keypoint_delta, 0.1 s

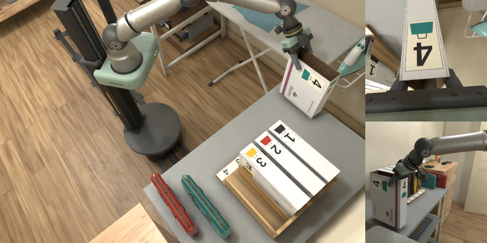R 361 896 745, 37 77 -51, 81 0 59, 57. Base. Camera 1142, -12 86 49, 99 13 0

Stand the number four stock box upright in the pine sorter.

R500482500505500503497500498 B500500500
